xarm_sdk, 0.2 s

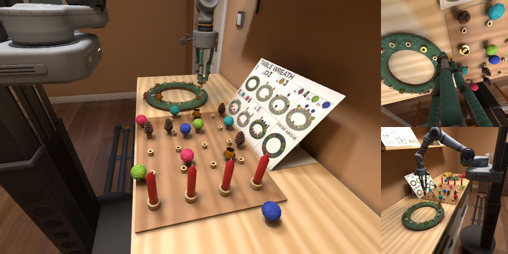R 557 203 173, 0 -1 -100, 47 -88 1, 27. Base. Camera 308 -585 457, 20 80 -56, 97 -23 3
arm.set_servo_cartesian([557.4, 203.4, 173.4, 179.4, 0.2, 28.2])
arm.set_gripper_position(178)
base.move(0.0, 0.0, 0.0)

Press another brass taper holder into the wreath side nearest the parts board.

arm.set_servo_cartesian([563.1, 251.6, 171.1, 179.7, -0.1, 28.3])
arm.set_gripper_position(117)
